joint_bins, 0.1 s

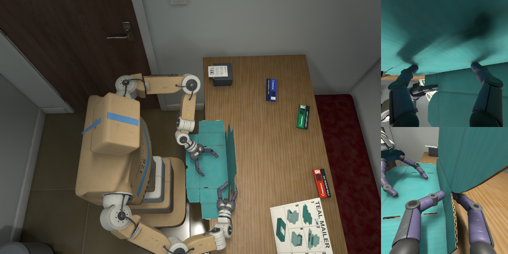R joints 52 29 -66 54 -38 43 114, 498 -94 58, 19 96 -22, 98 -17 9, 6, tips 0 -7 142, 0 16 147. L joints 85 14 -130 112 -8 -54 27, 407 19 16, 59 -44 -67, 60 80 0, 111, tips 0 64 146, 0 -64 146. Torso joints 463. Base. Camera 337 -391 1501, -2 39 -92, 100 -1 -3

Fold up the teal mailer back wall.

124 131 126 133 136 130 112 0 128 128 128 128 128 128 128 128 128 128 128 128 128 193 128 128 128 128 128 128 128 128 128 128
